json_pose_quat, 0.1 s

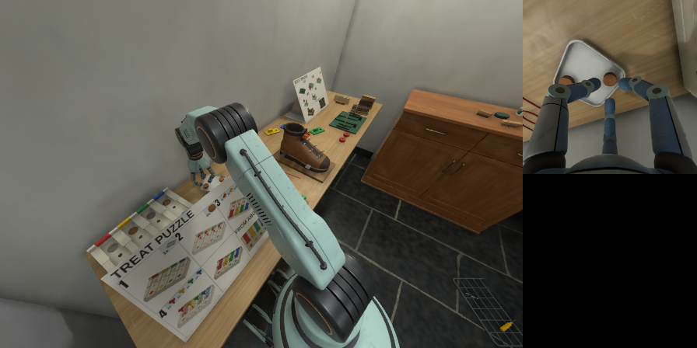R 580 -120 53, 1 0 -100, 81 59 1, 31, tips 0 -24 146, 20 12 146, -21 12 146. Base. Camera 25 147 666, 43 -55 -72, -79 -62 0
{"arm": {"position": [0.580, -0.120, 0.053], "rotation": [0.004, 0.454, 0.891, 0.005], "gripper": 0.031, "thumb": [0.000, -0.024, 0.146], "index": [0.020, 0.012, 0.146], "middle": [-0.021, 0.012, 0.146]}, "base": [0.000, 0.000, 0.000]}

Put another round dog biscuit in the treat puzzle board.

{"arm": {"position": [0.580, -0.120, 0.048], "rotation": [0.005, 0.455, 0.891, 0.004], "gripper": 0.032}}
